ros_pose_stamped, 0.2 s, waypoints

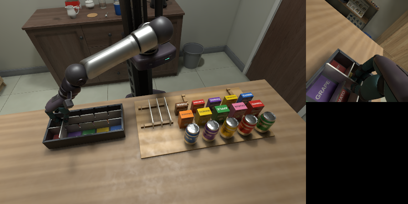R 357 -558 65, 2 -6 -100, -30 -95 5, 0, tips 14 38 124, 23 53 126, 6 52 125, -10 43 56, -22 42 51. Base. Camera 905 -419 623, -59 31 -74, 49 87 -3
pose: {position: {x: 0.3573, y: -0.5583, z: 0.0646}, orientation: {x: 0.988, y: -0.150, z: 0.015, w: 0.030}}
gripper: {position: 0.0000}
thumb: {thumb_x: 0.0144, thumb_y: 0.0384, thumb_z: 0.1242}
index: {index_x: 0.0235, index_y: 0.0533, index_z: 0.1255}
middle: {middle_x: 0.0064, middle_y: 0.0524, middle_z: 0.1253}
ring: {ring_x: -0.0099, ring_y: 0.0433, ring_z: 0.0557}
little: {little_x: -0.0219, little_y: 0.0417, little_z: 0.0508}
base: {forward: 0.0000, left: 0.0000, turn_left: 0.000}

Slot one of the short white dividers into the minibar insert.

pose: {position: {x: 0.3569, y: -0.5588, z: 0.0527}, orientation: {x: 0.988, y: -0.150, z: 0.018, w: 0.033}}
thumb: {thumb_x: 0.0139, thumb_y: 0.0454, thumb_z: 0.1221}
index: {index_x: 0.0228, index_y: 0.0500, index_z: 0.1242}
middle: {middle_x: 0.0061, middle_y: 0.0485, middle_z: 0.1234}
ring: {ring_x: -0.0100, ring_y: 0.0435, ring_z: 0.0556}
little: {little_x: -0.0215, little_y: 0.0417, little_z: 0.0507}
